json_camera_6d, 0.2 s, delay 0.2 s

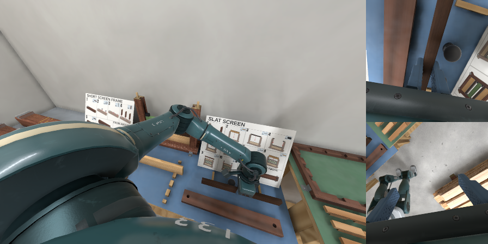R 543 169 -50, 0 79 61, 75 41 -53, 110. L 247 303 542, 0 79 61, 29 -59 76, 15. Base. Head 42 38. Camera 648, 0 -79 -61
{"right": {"position": [0.543, 0.169, -0.050], "rotation": [0.666, -0.458, 0.589, 0.746, 0.409, -0.525], "gripper": 0.110}, "left": {"position": [0.247, 0.303, 0.542], "rotation": [-0.958, -0.175, 0.227, 0.287, -0.589, 0.755], "gripper": 0.015}, "base": [0.000, 0.000, 0.000], "head": [0.728, 0.660]}

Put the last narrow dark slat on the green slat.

{"right": {"position": [0.543, 0.169, -0.050], "rotation": [0.666, -0.458, 0.589, 0.746, 0.408, -0.526], "gripper": 0.110}, "left": {"position": [0.201, 0.229, 0.539], "rotation": [-0.958, -0.176, 0.225, 0.286, -0.587, 0.757], "gripper": 0.000}, "base": [0.000, 0.000, 0.000], "head": [0.726, 0.660]}
